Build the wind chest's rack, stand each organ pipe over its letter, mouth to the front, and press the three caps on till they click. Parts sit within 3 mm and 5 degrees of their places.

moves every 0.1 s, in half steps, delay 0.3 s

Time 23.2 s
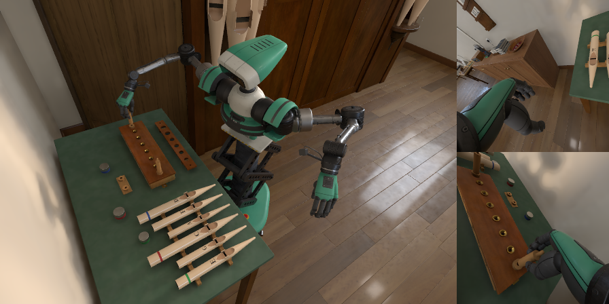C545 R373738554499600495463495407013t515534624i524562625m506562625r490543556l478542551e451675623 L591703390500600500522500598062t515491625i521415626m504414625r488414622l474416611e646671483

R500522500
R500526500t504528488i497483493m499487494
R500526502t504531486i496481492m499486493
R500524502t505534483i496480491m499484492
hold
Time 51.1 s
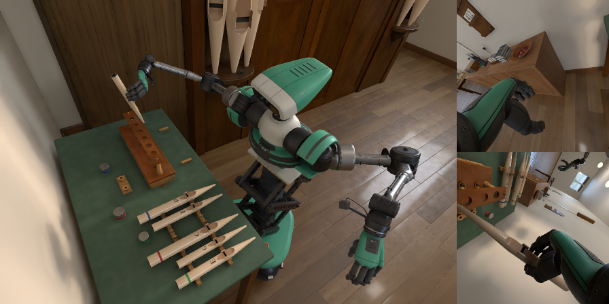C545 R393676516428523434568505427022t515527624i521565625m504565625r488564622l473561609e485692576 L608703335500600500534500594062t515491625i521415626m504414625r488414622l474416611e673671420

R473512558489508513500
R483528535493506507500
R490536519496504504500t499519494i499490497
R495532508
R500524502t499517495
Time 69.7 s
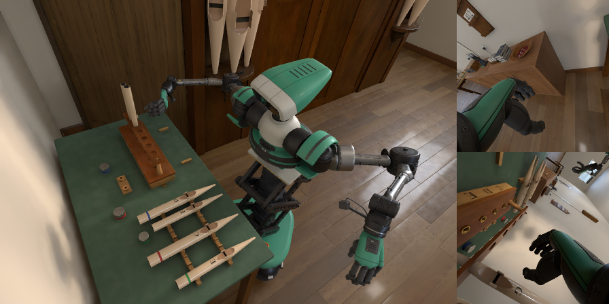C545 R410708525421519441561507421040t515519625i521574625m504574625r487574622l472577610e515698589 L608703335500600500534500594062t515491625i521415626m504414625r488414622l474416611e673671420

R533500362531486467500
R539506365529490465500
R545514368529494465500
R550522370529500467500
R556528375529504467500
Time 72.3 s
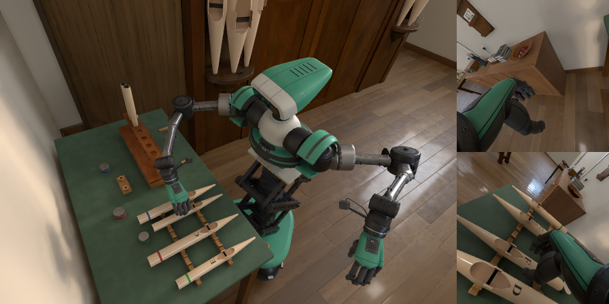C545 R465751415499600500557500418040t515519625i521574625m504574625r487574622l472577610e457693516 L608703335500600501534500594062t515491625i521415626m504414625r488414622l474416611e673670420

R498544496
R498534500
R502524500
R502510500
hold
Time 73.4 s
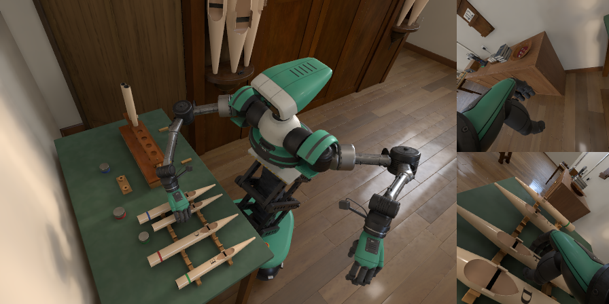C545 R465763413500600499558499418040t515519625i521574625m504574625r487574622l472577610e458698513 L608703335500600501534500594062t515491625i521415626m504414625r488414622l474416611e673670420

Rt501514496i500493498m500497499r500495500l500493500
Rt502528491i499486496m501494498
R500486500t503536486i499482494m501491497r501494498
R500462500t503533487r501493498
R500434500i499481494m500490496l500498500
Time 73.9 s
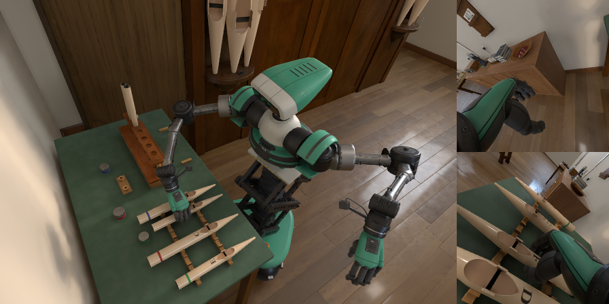C545 R465763413500600499558499418029t515525624i521568625m504569625r487568622l472568610e458698513 L608703335500600501534500594062t515491625i521415626m504414625r488414622l474416611e673670420

R500416500t502530489m500491497r500494498
R497408516500500504500t501528490i500483495m500492497
R490408539495500508500t500525492i500485496m500493498r501496499
R484412569493500511500t499522493i500487497m500494498r501497499
R477414594491500515500t499520494i500488497m500495498
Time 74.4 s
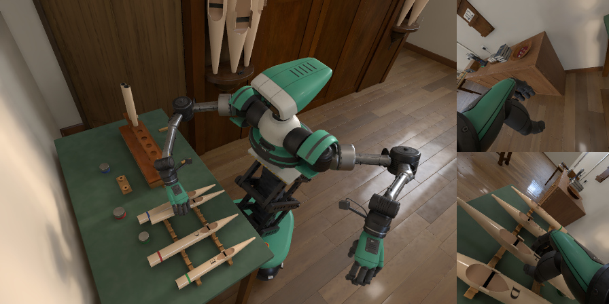C545 R465749414500600499558499418026t517527624i520568625m504567625r487566622l472565610e457693515 L608703335500600501534500594062t515491625i521415626m504414625r488414622l474416611e673670420

R474414610488500517500t498517495i500489498m501496499
R475414614488500517500t498516496r500497499
R473416614488500519500t498516496
R467418611488500521500r500497499
R462420611486500525500i500491498
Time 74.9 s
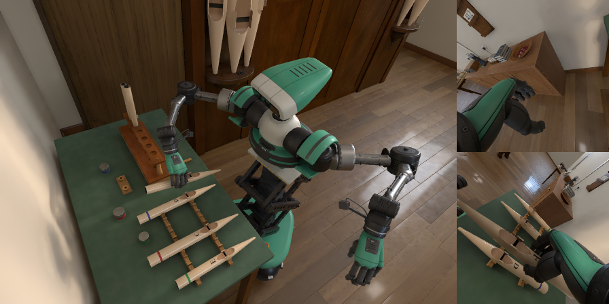C545 R459726435486599490558500418027t516526624i521569626m504568625r488567622l472565610e459685537 L608703335500600501534500594062t515491625i521415626m504414625r488414622l474416611e673670420

R456420610483498527500
R448424608481498530500t499516496i500492498m500497499r500498499
R438428605477500536500t499515496e577512578
R430432602474500540500e576522565
R424434599472500544500e573528553
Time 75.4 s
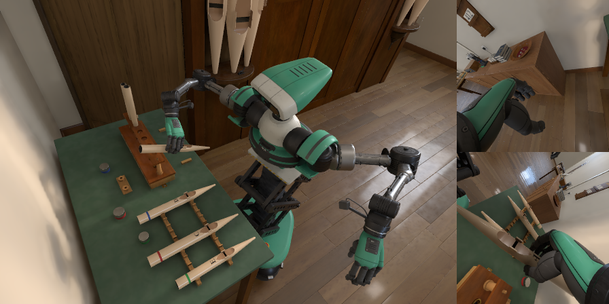C545 R449705464465591476558501418028t515525624i521568626m504568625r487567622l472565610e474683566 L608703335500600501534500594062t515491625i521415626m504414625r488414622l474416611e673670420

R419438595470500545500e568526543
R413444590467500547500t500516496e557528531
R410448586467500549500t500517495i499491497e542532522
R408450584467500551500e527532509
R412452578469502549500i500490497e512532501
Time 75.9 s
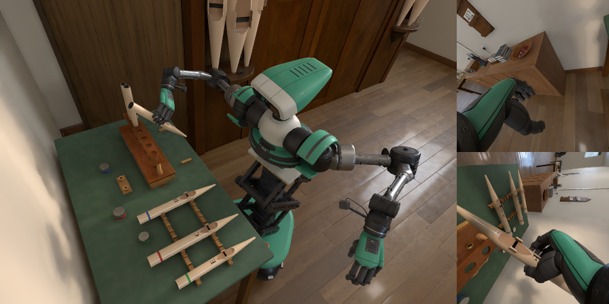C545 R429686489435563457557502418028t515525624i521568626m504568625r487568621l472565610e494688582 L608703335500600501534500594062t515491625i521415626m504414625r488414622l474416611e673671420

R419456571472502546500t500520494i500488497m500495498
R430468560476500538500t500523493i500486496m500494498r501497499
R441480549479500532500t501524492
R458502536486500525500
R476524522491502515500
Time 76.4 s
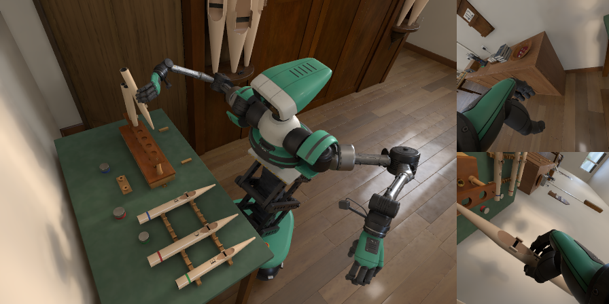C545 R406673510418517446555503417027t515526624i521568625m504568625r487568621l472565610e500696584 L608703335500600500534500594062t515491625i521415626m504414625r488414622l474416611e673671420

R489534509m500494498
R498528502
R502518500500500502500
Rt500523493
hold
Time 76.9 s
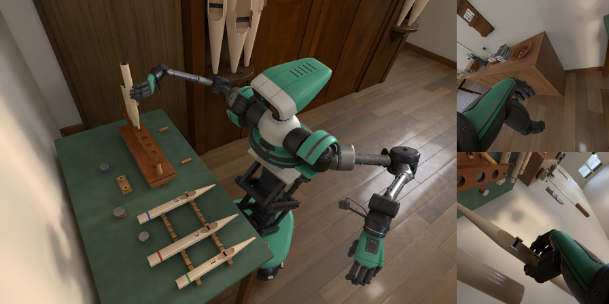C545 R398676517416499446554503416027t516526624i522568625m504568625r488568621l472565610e500700583 L608703335500600500534500594062t515491625i521415626m504414625r488414622l474416611e673671420

hold
R498514504504500500500t500521494i499487497e498506498
R495532508506500501500i499488497e502510498
R497550508t500520494m500495499r500498500e508512501
R499560506502500500500e510514501
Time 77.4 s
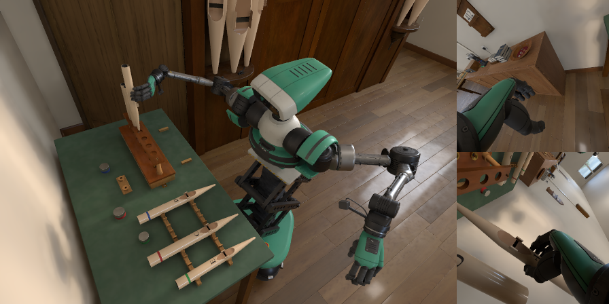C545 R398678517416499446554504416027t516526624i522568625m504568625r488568621l472565610e500701584 L608703335500600500534500594062t515491625i521415626m504414625r488414622l474416611e673671420

R500568502e512522499
R500570500
R502564500t499519495m500495498r500496499
R502552500
R502538500
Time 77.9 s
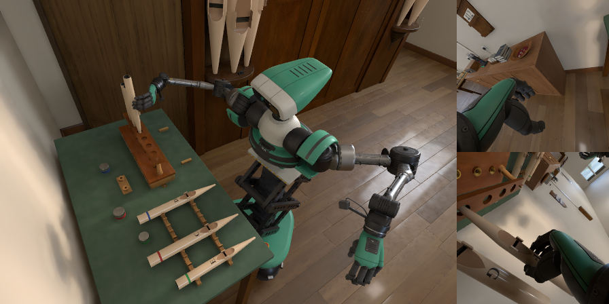C545 R397693518416500446554506416027t516526624i521568625m504568625r488568622l472565610e503705584 L608703335500600500534500594062t515491625i521415626m504414625r488414622l474416611e673671420

R500528500
R500522500
R500518500i500489497
R502510500
hold
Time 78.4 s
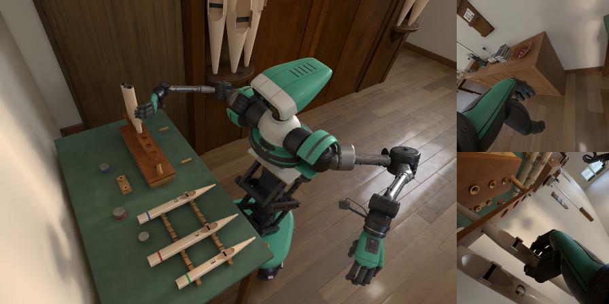C545 R397704518416500446554506416027t515526624i521568625m504568625r487567622l472565610e504708583 L608703335500600500534500594062t515491625i521415626m504414625r488414622l474416611e673671420

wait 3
Rt500515496i500492498m500497499r500498499
Rt500505499i500497500m500499500r500499500
Rt500499500i500501500m500501500r500501500l500501500
Rt500499500i500501500m500501500r500501500l500502500
Rt500499500i500502500m500502500r500502500l500503500
Rt500498500i500502500m500503500r500503500l500503500
Rt500494500i500505500m500506500r500507500l500507500
Rl500511500
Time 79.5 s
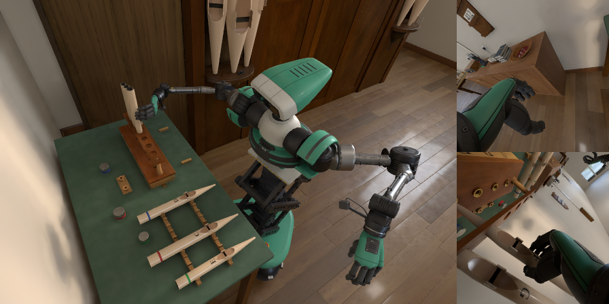C545 R397706518416500446554506416031t515523625i521570626m504569625r487569622l472566610e505708583 L608703335500600501534500594062t515491625i521415626m504414625r488414622l474416611e673671420

Rt500496500
Rt500499500
R502500502
R519500514
R540498526498500500500e541518508
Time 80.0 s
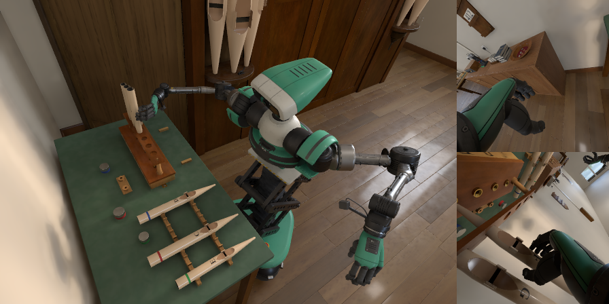C545 R397706518416500446554506416042t515518624i522575626m504575625r487576622l472578610e505708583 L608703335500600500534500594062t515491625i521415626m504414625r488414622l474416611e673671420

R559498538e561524510
R571498539
R573502515505498492500
R570506478513496485500
R557510431522492476500e516454518
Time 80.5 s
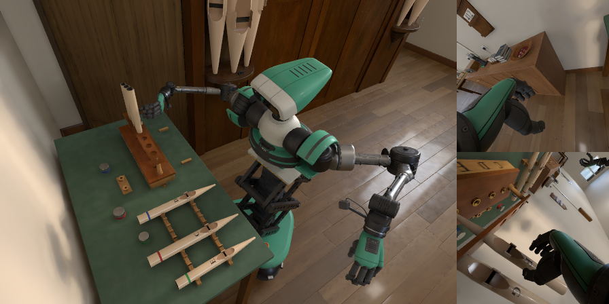C545 R406706524416500446554506416042t515518625i522575626m504575625r487576622l472578610e513711585 L608703335500600500534500594062t515491625i521415626m504414625r488414622l474416611e673671420

R542514393529488469500e474436516
R534516375531486465500e439422510
R534518373531488465500e420420497
R536520373531488465500e403432481
R536518373533488465500e391446466
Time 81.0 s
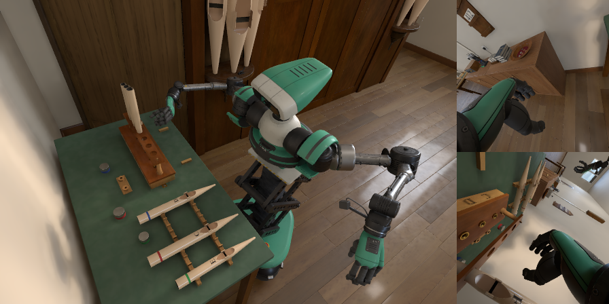C545 R422710509422525443560509421042t515518625i522575626m504575625r487576622l472578610e521703589 L608703335500600500534500594062t515491625i521415626m504414625r488414622l474416611e673671420

R534516373533488465500e378460446
R534518371531490465500e373474424
R534516371531490467500
R538518373529492469500
R542518373527494470500
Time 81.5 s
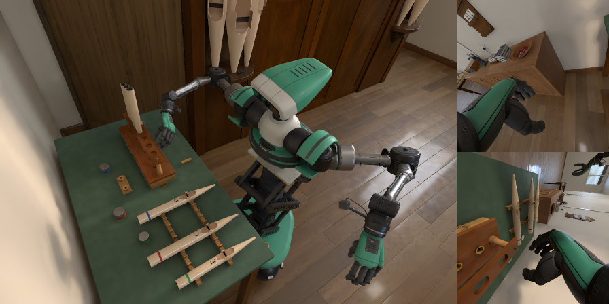C545 R431716475442563449572510431042t515518625i522575626m504575625r487576622l472578610e494687582 L608703335500600500534500594062t515491625i521415626m504414625r488414622l474416611e673671420

R548520376525498472500
R554518376523500474500
R558520379520502476500e448490373
R561522381518504480500e462488374
R565520384516506483500e475490377
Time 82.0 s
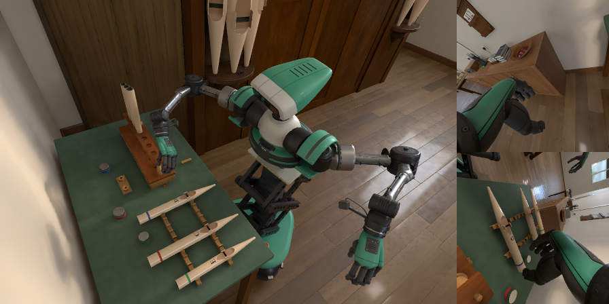C545 R443722442466587465577505437042t515518625i522575626m504575625r487576622l472578610e466684554 L608703335500600500534500594062t515491625i521415626m504414625r488414622l474416611e673671420

R571522386512510483500e487496382
R575520388509512485500
R577522391509512489500
R577522391509514491500
R577522391509514489500
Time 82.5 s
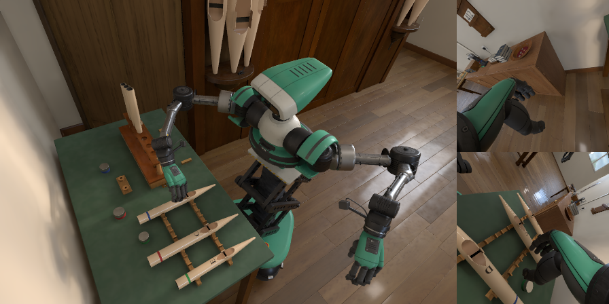C545 R461728412482596481574501433042t515518625i522575626m504575625r487576622l472578610e457682521 L608703335500600500534500594062t515491625i521415626m504414625r488414622l474416611e673670420

R577522391509514489500
R576522393507514491500
R574522396507514491500
R567520406507514491500
R558522417507512493500
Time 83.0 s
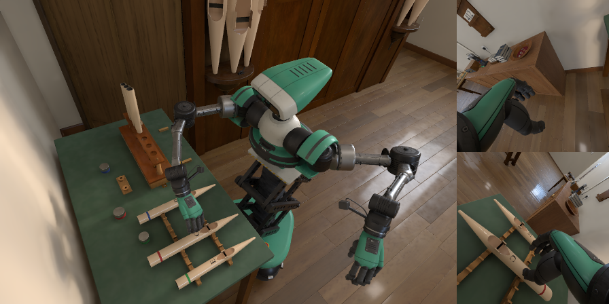C545 R482734383491599493566501425042t515518625i522575626m504575625r487576622l472578610e463683490 L608703335500600500534500594062t515491625i521415626m504414625r488414622l474416611e673670420

R544530434505510494500
R533542451502506496500
R517546469498504498500
R507544485498502500500
R501534494
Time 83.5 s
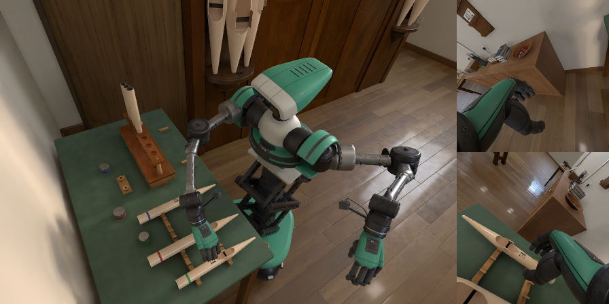C545 R498742362498600501558502419042t515518625i522575626m504575625r487576622l472578610e480687465 L608703335500600500534500594062t515491625i521415626m504414625r488414622l474416611e673670420

R500524498
R498512500
hold
hold
hold
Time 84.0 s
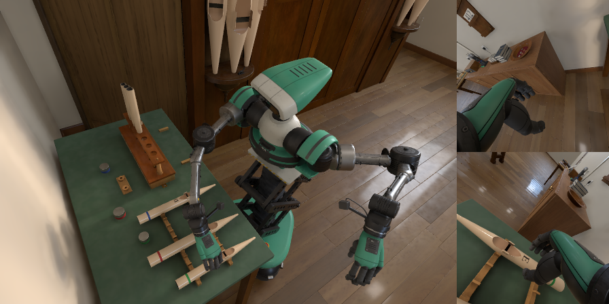C545 R500751359499600500557501418042t515518625i522575626m504575625r487576622l472578610e486692460 L608703335500600500534500594062t515491625i521415626m504414625r488414622l474416611e673670420

hold
R502518496498500498500
R503536490
R503544492498498498500
R502540496
R500532500
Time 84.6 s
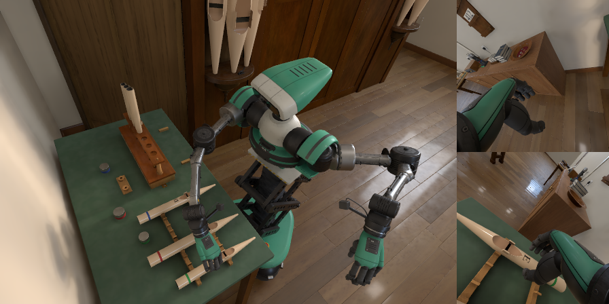C545 R500754359499600500557500418042t515518625i522575626m504575625r487576622l472578610e486693460 L608703335500600500534500594062t515491625i521415626m504414625r488414622l474416611e673670420

R500522500
hold
R502502500
hold
hold
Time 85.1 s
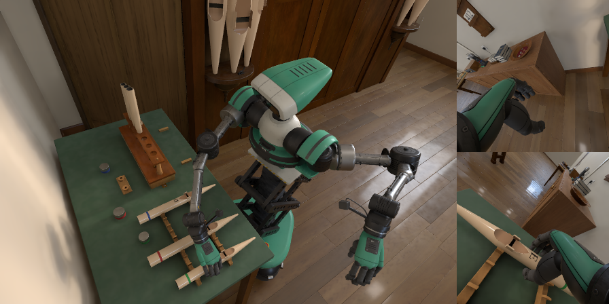C545 R500762358500600499558499419042t515518625i522575626m504575625r487576622l472578610e491699458 L608703335500600500534500594062t515491625i521415626m504414625r488414622l474416611e673670420

Rt500506500i499494500m500495500r500495500l500496500
Rl500491500
Rt500506500i500494500m500495500r500495500l500496500
Rt500502500i500499500m500495500r500495500l500496500
Rt501514497i500491498m500497499r500494500l500495500
Rt502528491i499484495m501494497
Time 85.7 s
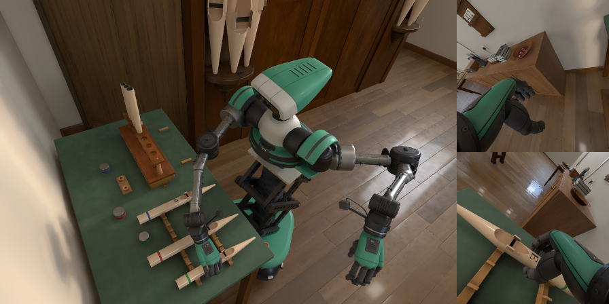C545 R500762358500600499558499419034t515522625i521571626m504571625r487572622l472572610e491699458 L608703335500600501534500594062t515491625i521415626m504414625r488414622l474416611e673670420

R500486500t503535487i499481494m501492497r501495499
R500462500t503531489i499483495m501493498r501494498
R500434502i500482495m500492498l501498500
R498414504t501528491r500495498
R492408517498498502500t500525492i500483496m500493498r500496499
